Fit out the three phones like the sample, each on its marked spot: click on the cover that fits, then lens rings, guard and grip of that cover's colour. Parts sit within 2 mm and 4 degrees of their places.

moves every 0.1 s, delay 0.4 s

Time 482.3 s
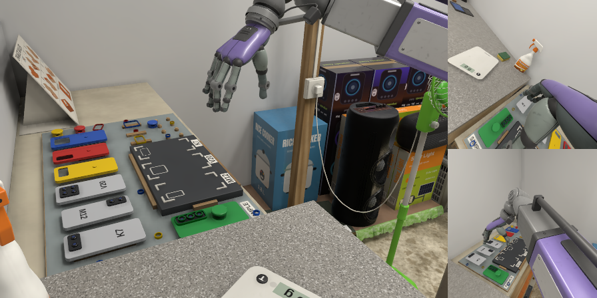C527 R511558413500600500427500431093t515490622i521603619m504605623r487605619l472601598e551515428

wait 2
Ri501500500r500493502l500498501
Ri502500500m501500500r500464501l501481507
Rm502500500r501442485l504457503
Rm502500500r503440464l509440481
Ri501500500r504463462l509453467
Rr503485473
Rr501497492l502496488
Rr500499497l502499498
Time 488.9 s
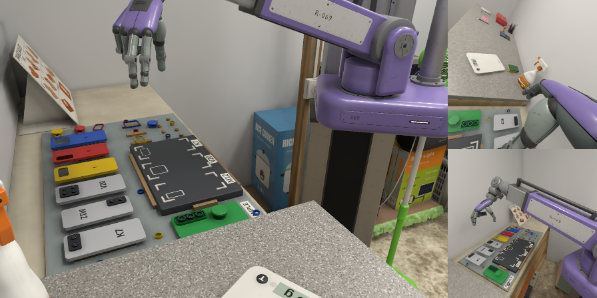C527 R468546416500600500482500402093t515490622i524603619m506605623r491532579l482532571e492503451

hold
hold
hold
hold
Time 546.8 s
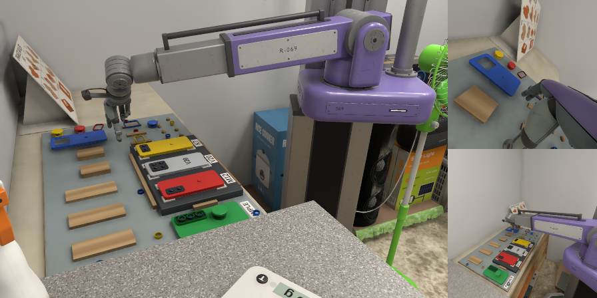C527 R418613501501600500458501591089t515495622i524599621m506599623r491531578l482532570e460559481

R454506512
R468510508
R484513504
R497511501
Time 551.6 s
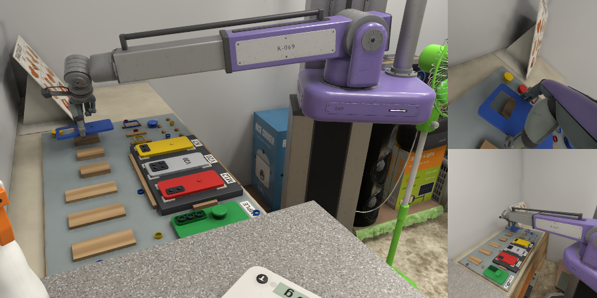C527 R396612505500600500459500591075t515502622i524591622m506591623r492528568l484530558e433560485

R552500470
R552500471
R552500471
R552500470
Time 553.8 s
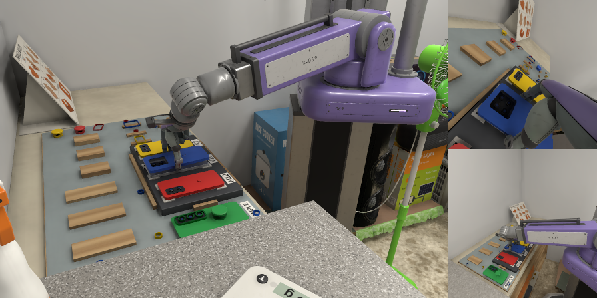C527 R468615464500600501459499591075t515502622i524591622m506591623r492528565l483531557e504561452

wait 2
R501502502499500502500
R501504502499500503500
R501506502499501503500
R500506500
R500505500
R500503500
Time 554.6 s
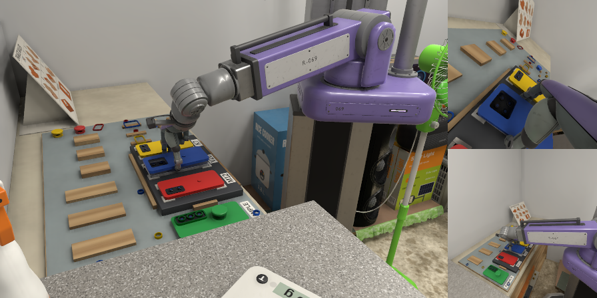C527 R468616464498600500459500591075t515502622i524591622m506591623r492528565l483531557e504561452

R500503500
R500503500
hold
hold
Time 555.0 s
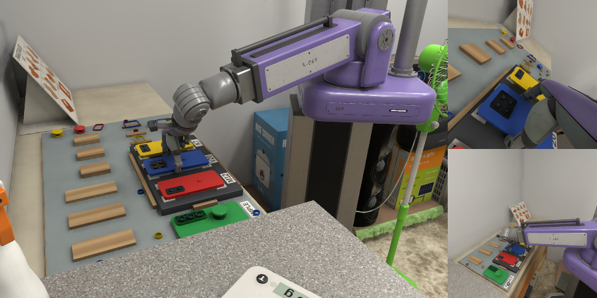C527 R468619464496600499460499591075t515502622i524591622m506591623r492528565l483531557e505563453

R501501500t501511500i500496501m499495500l501500500
Rt500504500i500499500m500498500r500500499l501500500
Rt500499500i500501500m500501500r500500501l500500501
R500499500r500500501l500500501
R502497501500500499500t500499500m500501500r500500499
R504493501501500498500t500499500i500501500m500501500r500500499
R506491502501500498500t500497500i500502499m500503500
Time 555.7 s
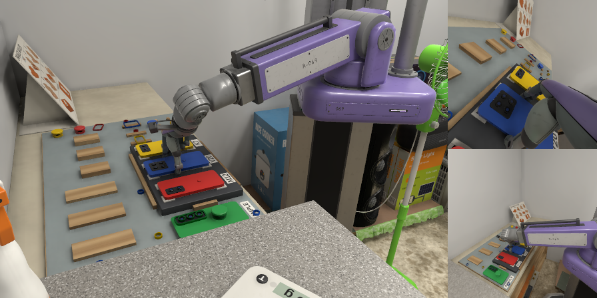C527 R468619464497600499460499591076t515501622i524592622m506592623r492528565l484531557e505564453

R506491502501500498500m500502500
R504494501t500499500i500503499m500502500r500500503l500500502
Rt500501500i500502500r499501506l499500509
Rm500501500l499501507
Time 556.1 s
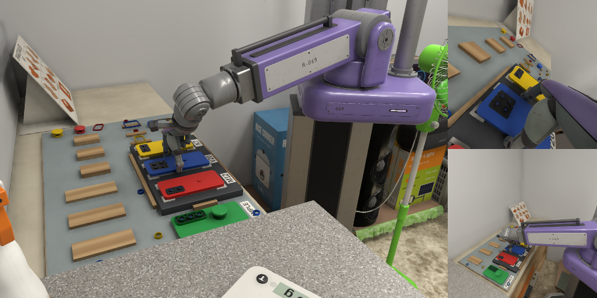C527 R469618465498600500460500591079t515499622i524593622m506593623r492528566l483531557e506563453

Rl500500504
Rr500501503l500501502
Rt500503500i500497501m500497500r500502506l500501507
Rt500506500i500493502m500494500
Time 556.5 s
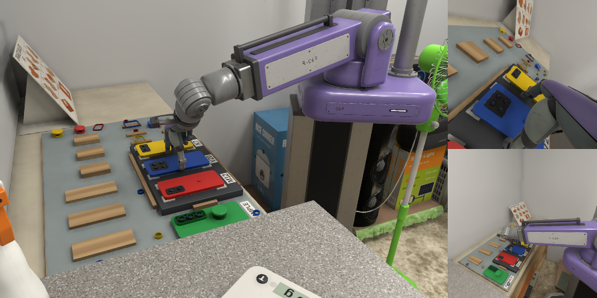C527 R470616465500600500460500591083t515498622i524596621m507596623r492529571l482531563e506561453

Rt500509500i500490502m500491500
Rt500511500i500490501m500490500
Rt500510500i500490500m500489500
Rt500507500i500491500m500494500
Rt500506500i500498500m500495500
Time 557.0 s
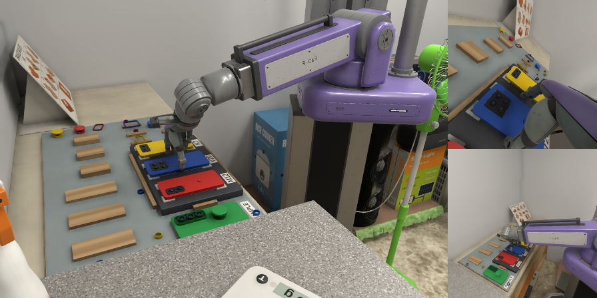C527 R470616465500600500460500591077t515501622i524593622m506593623r492531578l482532569e506561453

Rt500505500i500497500m500496500
Rt500508498i499493499m500491498r500500498l501500499
Rt500496500i500501500m500498500r500500499l500501500
Rt500497500i500501500m500501500
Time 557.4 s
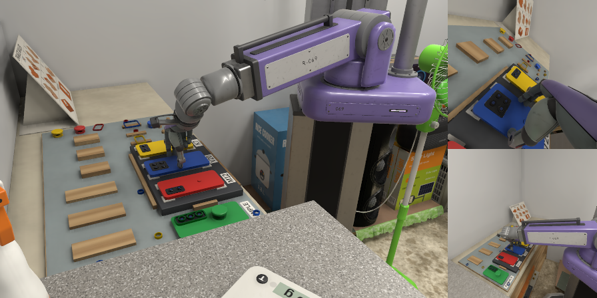C527 R470616465500600500460500591053t515513622i524580623m506581623r491531579l482532571e506561453

Rt500502500i500498500m500499500
R500501500t502525494i499486499m499488497r500499497l501499498
R500505500t499500500i500501500m500501500r499500500l500500501
R501508500t499494501i500505500r500500501
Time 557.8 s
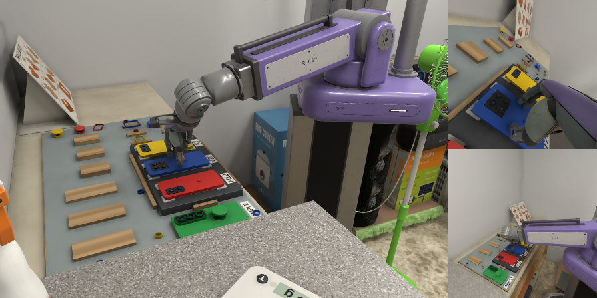C527 R470616465500600500460500591041t515519621i524575623m506574622r492531578l482532570e506561453

R501508500r500500501
R500511500t499488502i500508500m500508501
R500511500t498487503m500509502l501500500
R500511500t498485503i500508500m500510502
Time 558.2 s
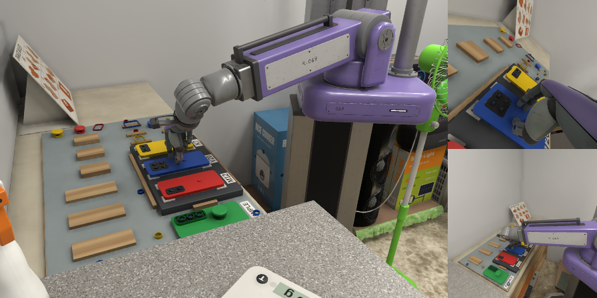C527 R470617465500600500460500591025t516530620i523569623m506569621r491531577l482532569e506562453

Rt498483504m500510503
R500510500t497482504i501508501m500511503
R500507499t497480503i501507501m500513503
R500504499t497479503m500514503
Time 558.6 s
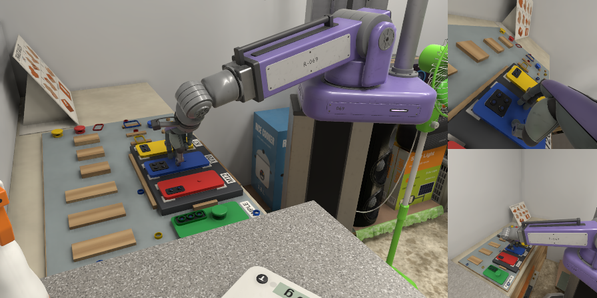C527 R470617465499600501459499591031t516527620i523573622m506572621r491531579l481532571e506562453

R500501499500499499500t496478503i500499500
R500500499t499503500i499495500m500497500r500500498l501500499
Rt503532489i498483498m500479494r500499496l501499497
Rt507553473i497473495m499467487r500499496l501499496
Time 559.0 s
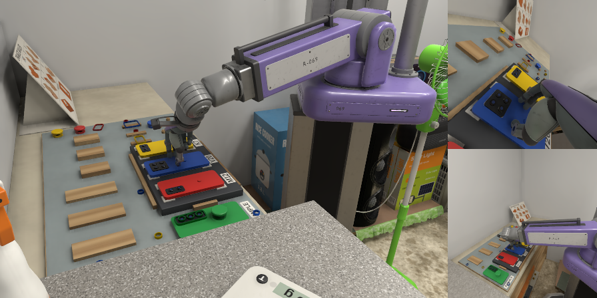C527 R470617465499600500460500591036t517525620i524581623m506573622r491531578l482532570e506562453

Rt506543475i498473493m499477490r500499496l502499496
Rt497471509i502512501m501517505r500501502l500501502
Ri502515502l500501502
Rm501521507
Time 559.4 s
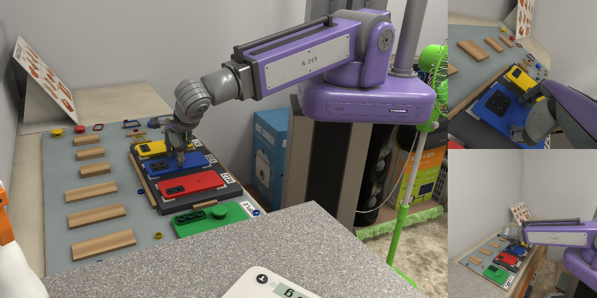C527 R470617465500600500459500591032t515526621i523575623m506572622r491531577l482532569e506562453

Rt499486503l500501502
Rt500494501m500504501l500501503
R500499500l500500502
R500494500
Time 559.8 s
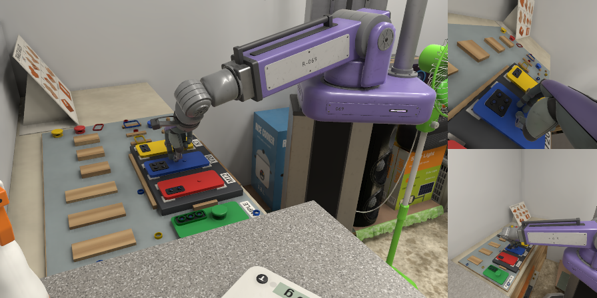C527 R470617465500600500459500591024t516532619i524572622m506570621r492531577l482532568e506562453

R500489500l500500501
R501485500t500501500m500499500
R501485500t500501500m500499500
R500490500
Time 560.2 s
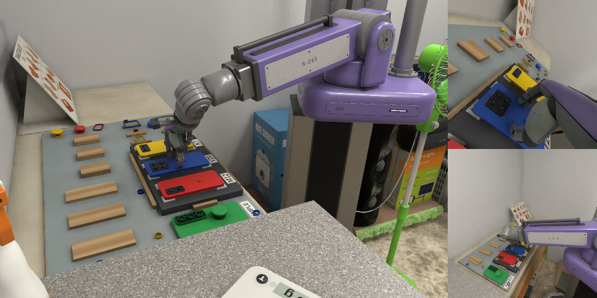C527 R470617465500600500459500591044t515518622i524577623m506578623r491532578l482532570e506561453

hold
hold
hold
Rt500499500i500502500
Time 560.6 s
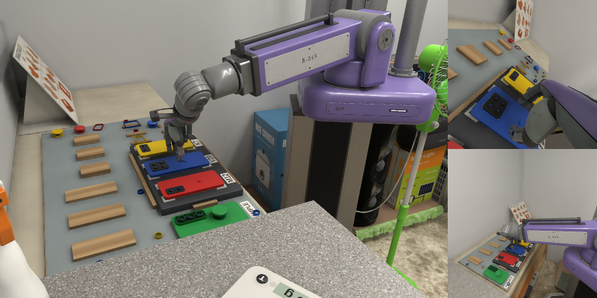C527 R470612465500600500459500591044t515518622i524577623m506577623r492532578l482532570e507557453

Rt500493501i498509500m499491497
Rt499484502i495518499m499479488
Rt500477500i493522496m499467475
Rt500479499i494517496m500471470
Rm501482478
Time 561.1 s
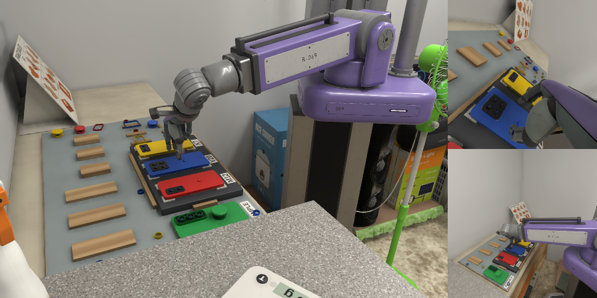C527 R470611465500600500459500591045t515517622i524578623m506577623r492532578l482532570e506557453

hold
Rm501498495
Rm500499497
R497499503500498500500t500504500i499497501
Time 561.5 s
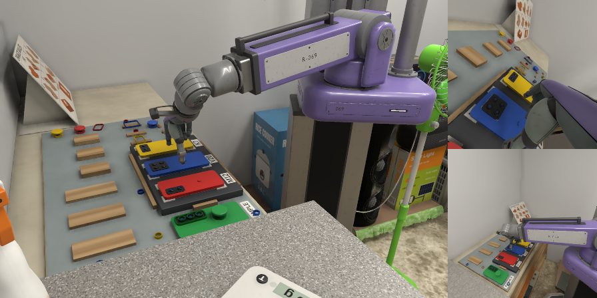C527 R470611465500600500459500591063t515493623i517601619m505541595r492532578l482532570e506557453

R492499509500496500500t500507500i499494502
R484500518500492500500t500510500i499491503
R475500527500488500500t500510499i500490502
R469501535500484501500t500509497i500490496
R466501540500482501500t500511490i500490490
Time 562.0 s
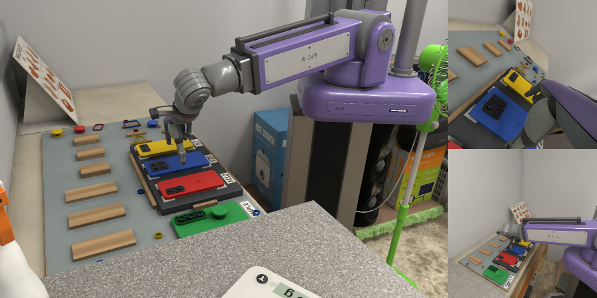C527 R469611466500600500457500590062t515492622i515601619m506536587r492532578l482532570e506557455

R465502543500481501500t501510487i501490485
R464502544500482501500t501509489i502490488
R465503546501482501500t501509492i502490493
R467503547501481501500t501509495i501490498
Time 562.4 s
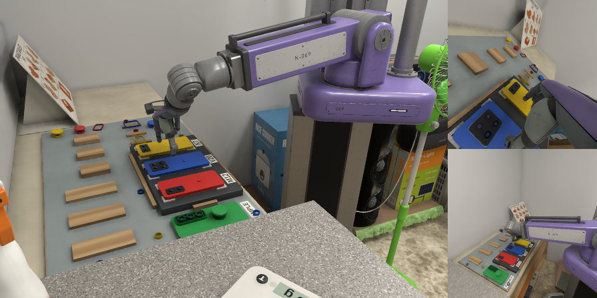C527 R460611475501600500445500583045t515503621i515590621m506536587r492532578l482532570e502557464

R469504547500481501500t501510496i501491499
R470504548500481501500t501510498
R471504549500481501500t501504499i501495499
R472503550501481501500t500502500
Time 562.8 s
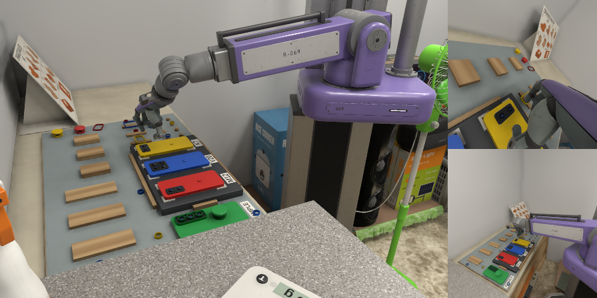C527 R446612493501600500426501567025t516516608i517576606m506536587r492532578l482532570e494558482

R474503550501480502500
R476503549500480502500t500502500
R477503548500481501500t500499500
R478502547500481500500t500504498i500494498m500500498r500499498l500500499
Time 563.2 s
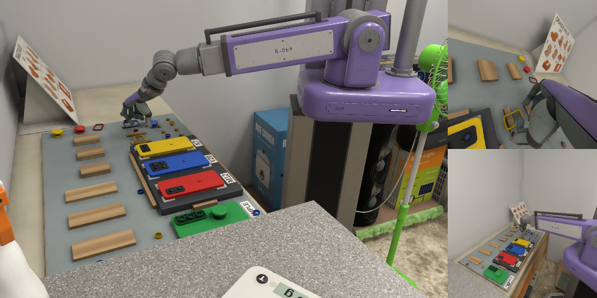C527 R434614512501600500411501545009t518527604i518568605m506536587r492532578l482532570e485559502

R480503546501480501500t500501500i500499500m500500501r500499500l500500501
R481503545501480501500t500502500i500499500m500500501l500500501
R483508540500482501500i499502501
R486517532500485500500
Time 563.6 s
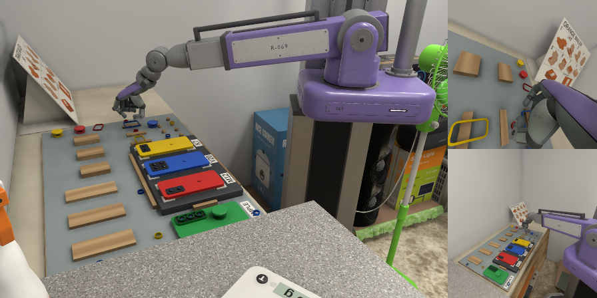C527 R424616531500600500402500520008t517528604i518566605m506536587r492532578l482532570e476561524

R492522521500490500500r500500499
R496520510501495500500i500501500
R500513502
hold
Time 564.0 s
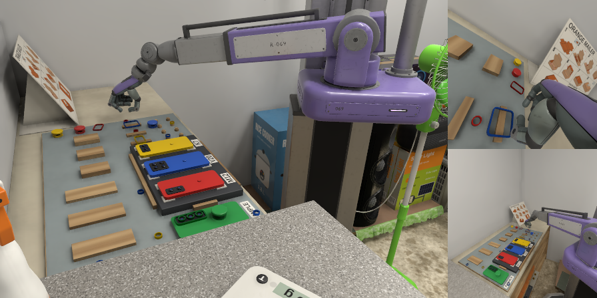C527 R416618549500600500400500493004t517530604i518564604m506536587r492531579l482532570e467563546

hold
hold
hold
hold
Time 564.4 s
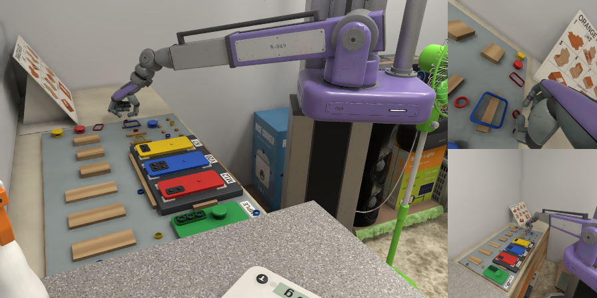C527 R414626555500600500401500484005t517531604i518565605m506536587r492531578l482532570e463570554

R501498498
hold
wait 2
R501503499
R502506499
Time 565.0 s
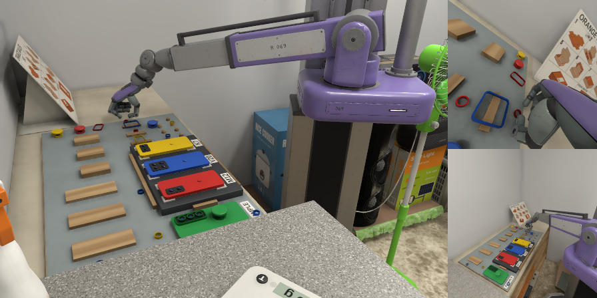C527 R414626555500600500401500484005t517531604i518565605m506536587r492531578l482532570e464570553

R502506499
R501504499
R501502499
R501501499
hold
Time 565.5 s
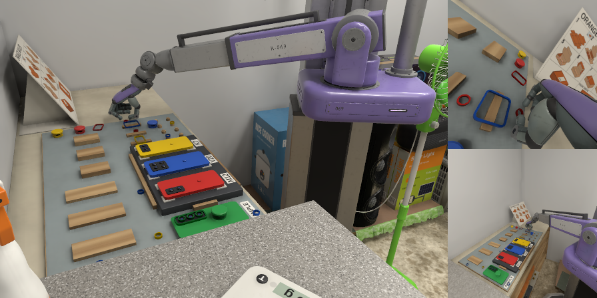C527 R414627555500600500401500484005t517531604i518565605m506536587r492531578l482532570e464571553

hold
hold
Rt500503500i500497500
Rt500505501i500496500
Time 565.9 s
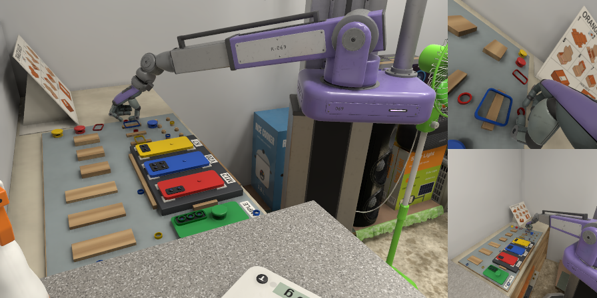C527 R414629555500600500401500484005t517531604i518565605m506536587r492531578l482532570e464573553

Rt500504500i500496499
Rt500503500i501495499
Ri501495499
Rt500498500i500499500
Rt500501498i500498499m500499498r500500497l501500498
Ri500498498m500498496r500499496l502499496
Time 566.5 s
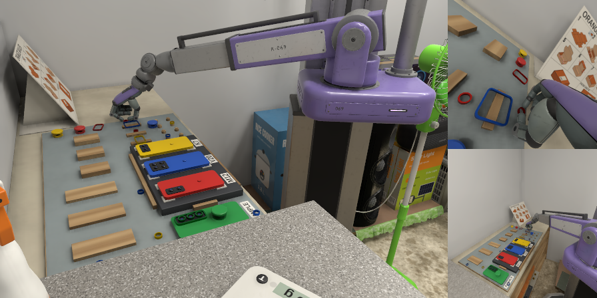C527 R414629555500600500401500484000t517535604i518561604m506536587r492531578l482532570e464573553

R500496499t501504498i501496498m500498496r500499496
R501491499m500498496r500499496l502499496
R501482497m500498496r500499496l501499496
R503472494500501500500m501499496r500499496
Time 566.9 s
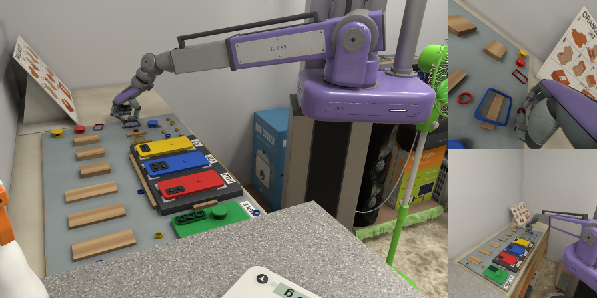C527 R414629555500600500401500484000t517534604i519559604m506535586r492531577l482532569e464573553

R506469482500503500500t499503498m501499496r500499496l501500497
R512476465500506500500m500499496r500499496
R517485451500509500500
R519493446500510500500m500500497r500500496l500501498
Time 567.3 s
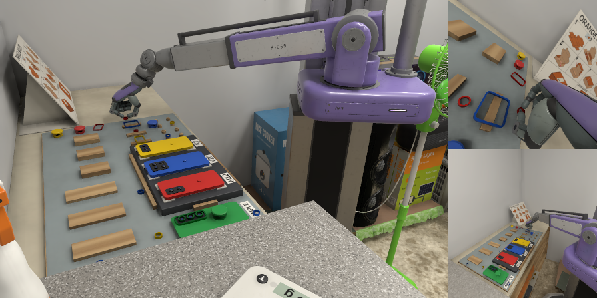C527 R414624554500600500401500484000t518535604i519559604m506533581r492530573l483530564e464570553

R519498445500510500500
R519500445500510500500
R520500444500510500500m500500498r500500497
R521499444500509500500
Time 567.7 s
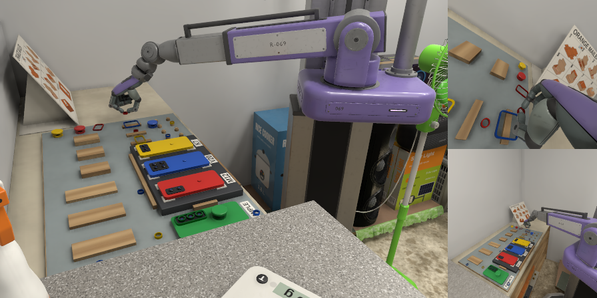C527 R419616540500600500400500493000t518535604i519559604m507532576r492529569l484530561e469562541

R521499445499509500500
R521499446499509500500
R522500446499509500500
R523500446500509500500
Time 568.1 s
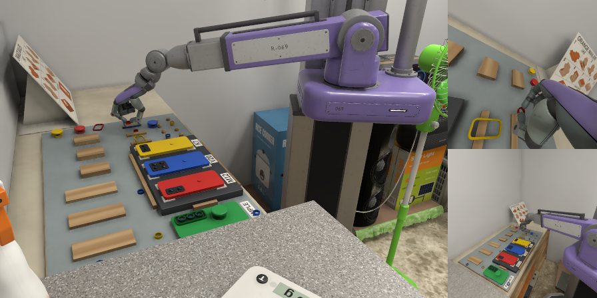C527 R427616519500600501400500507000t518535604i519559604m507532574r492529566l483531559e478561519

R523500446500509500500
R524499447500509500500
R525499447499509500500
R526500448499509499500
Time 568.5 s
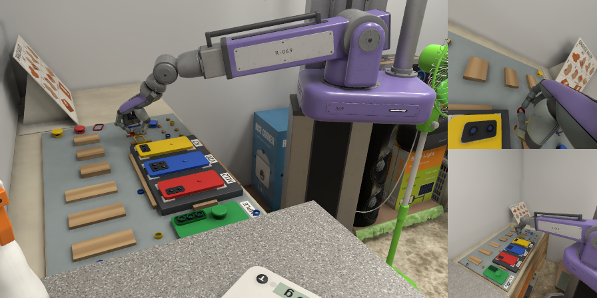C527 R435616497500600500402500520000t518535604i519559604m507532573r492529566l483531559e487561499

R527500448499509499500
R528500449499509499500
R529500450499509500500
R529500451500509500500
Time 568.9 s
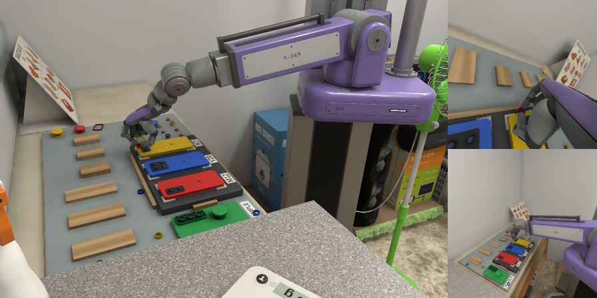C527 R445616476499600501405499532000t518535604i519559604m507532573r492529566l483531559e496561479

R530500451500509499500
R530499450499510499500
R529500453499509499500
R526500458500508499500
